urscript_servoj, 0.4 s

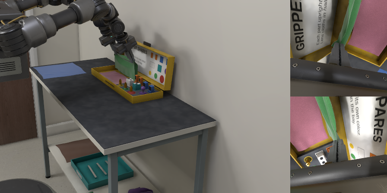R joints 108 -7 -124 60 -58 9 74, 711 -28 931, 43 -2 -90, 90 -4 43, 2. L joints 109 13 -123 74 -55 4 61, 719 165 930, 42 -2 -91, -91 4 -42, 2. Torso joints 662. Base. Camera -215 -1605 1436, 50 78 -36, 85 -53 2
servoj([1.8838, -0.1217, -2.1661, 1.0492, -1.0170, 0.1560, 1.2957]) # right
rq_move(250) # right
servoj([1.9022, 0.2324, -2.1401, 1.2830, -0.9526, 0.0697, 1.0602]) # left
rq_move(250) # left
set_torso([0.662])
set_base([0.000, 0.000, 0.0000])

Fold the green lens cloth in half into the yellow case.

servoj([1.8766, -0.0800, -2.1420, 1.2306, -1.0078, -0.0146, 1.4042]) # right
rq_move(252) # right
servoj([1.9009, 0.2844, -2.1536, 1.4581, -0.9070, -0.0848, 1.1507]) # left
rq_move(255) # left
set_base([0.000, 0.000, -0.0002])
